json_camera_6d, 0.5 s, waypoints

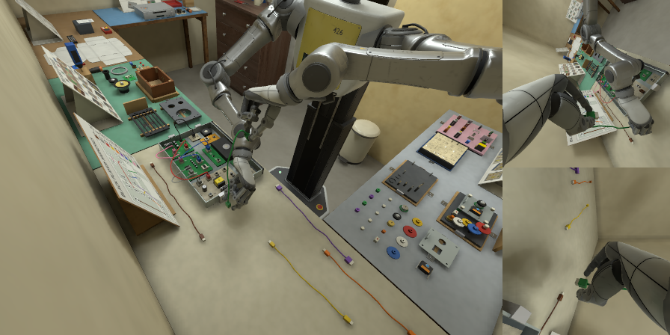R -70 115 771, -61 78 15, 64 59 -49, 17, tips 15 27 134, 16 75 135, 7 47 80, -11 44 71. L -6 -89 586, -42 76 49, 57 64 -52, 3, tips 16 -36 134, 21 -61 136, 7 -48 67, -11 -47 60. Base. Camera 760, 7 -67 -74
{"right": {"position": [-0.070, 0.115, 0.771], "rotation": [0.474, 0.202, 0.857, 0.638, 0.592, -0.493], "gripper": 0.017, "thumb": [0.015, 0.027, 0.134], "index": [0.016, 0.075, 0.135], "middle": [0.007, 0.047, 0.080], "ring": [-0.011, 0.044, 0.071]}, "left": {"position": [-0.006, -0.089, 0.586], "rotation": [0.710, -0.064, 0.701, 0.568, 0.641, -0.516], "gripper": 0.003, "thumb": [0.016, -0.036, 0.134], "index": [0.021, -0.061, 0.136], "middle": [0.007, -0.048, 0.067], "ring": [-0.011, -0.047, 0.060]}, "base": [0.000, 0.000, 0.000]}

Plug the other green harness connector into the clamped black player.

{"right": {"position": [-0.075, 0.119, 0.768], "rotation": [0.474, 0.201, 0.857, 0.638, 0.593, -0.492], "gripper": 0.016, "thumb": [0.015, 0.029, 0.134], "index": [0.016, 0.075, 0.135], "middle": [0.007, 0.047, 0.080], "ring": [-0.011, 0.043, 0.071]}, "left": {"position": [-0.005, -0.089, 0.586], "rotation": [0.710, -0.064, 0.701, 0.568, 0.642, -0.516], "gripper": 0.000, "thumb": [0.026, -0.056, 0.127], "index": [0.021, -0.042, 0.127], "middle": [0.007, -0.048, 0.068], "ring": [-0.011, -0.046, 0.060]}, "base": [0.000, 0.000, 0.000]}
